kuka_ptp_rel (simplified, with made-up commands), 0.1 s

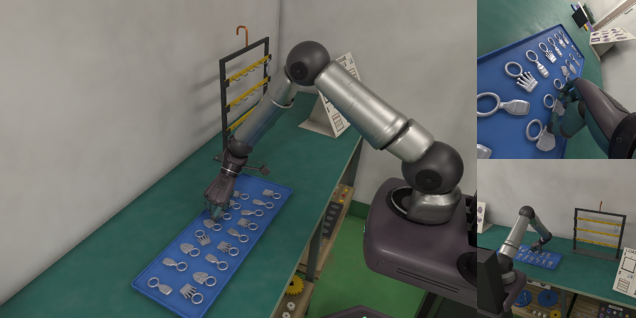R joints 4 59 -6 86 -120 -52 32, 576 47 781, 17 1 -99, -3 100 1, 16, tips 16 25 106, 17 69 107, 6 43 71, -10 40 63, -21 39 57. Torso joints 675. Base. Camera 148 719 1496, 40 -74 -54, -89 -46 -1

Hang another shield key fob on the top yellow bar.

PTP_REL {A1 0.03, A2 -0.19, A3 -0.09, A4 0.00, A5 -0.11, A6 -0.18, A7 0.13}
GRIP(1.1)
SET_thumb({thumb_x 0.2, thumb_y 1.1, thumb_z -0.2})
SET_index({index_x 0.3, index_y -1.5, index_z -0.3})
SET_ring({ring_x 0.1, ring_y 0.9, ring_z -1.6})
SET_little({little_x -0.2, little_y 1.1, little_z -1.6})
